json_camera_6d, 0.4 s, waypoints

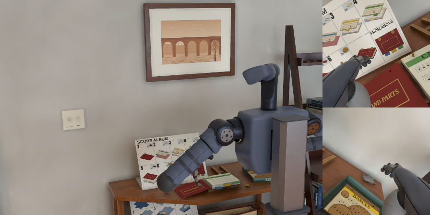R 635 313 2128, -9 78 62, -23 -63 75, 96, tips 15 -31 111, 21 125 112, 4 126 113, -12 125 109, -29 121 88. L 184 417 2001, 16 92 37, 35 30 -89, 96, tips 16 34 109, 21 -127 109, 4 -128 111, -13 -128 107, -29 -121 89. Base. Camera 886, -3 -98 -20
{"right": {"position": [0.635, 0.313, 2.128], "rotation": [-0.969, 0.070, -0.235, -0.226, -0.626, 0.746], "gripper": 0.096, "thumb": [0.015, -0.031, 0.111], "index": [0.021, 0.125, 0.112], "middle": [0.004, 0.126, 0.113], "ring": [-0.012, 0.125, 0.109], "little": [-0.029, 0.121, 0.088]}, "left": {"position": [0.184, 0.417, 2.001], "rotation": [0.925, -0.269, 0.269, 0.345, 0.295, -0.891], "gripper": 0.096, "thumb": [0.016, 0.034, 0.109], "index": [0.021, -0.127, 0.109], "middle": [0.004, -0.128, 0.111], "ring": [-0.013, -0.128, 0.107], "little": [-0.029, -0.121, 0.089]}, "base": [0.000, 0.000, 0.000]}

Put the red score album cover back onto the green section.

{"right": {"position": [0.657, 0.307, 2.135], "rotation": [-0.973, 0.079, -0.216, -0.211, -0.680, 0.702], "gripper": 0.096, "thumb": [0.015, -0.032, 0.111], "index": [0.021, 0.125, 0.112], "middle": [0.004, 0.126, 0.113], "ring": [-0.012, 0.125, 0.109], "little": [-0.029, 0.121, 0.088]}, "left": {"position": [0.204, 0.423, 2.010], "rotation": [0.921, -0.295, 0.256, 0.331, 0.242, -0.912], "gripper": 0.096, "thumb": [0.015, 0.034, 0.108], "index": [0.021, -0.127, 0.109], "middle": [0.004, -0.128, 0.111], "ring": [-0.013, -0.128, 0.107], "little": [-0.030, -0.123, 0.086]}, "base": [0.000, 0.000, 0.000]}
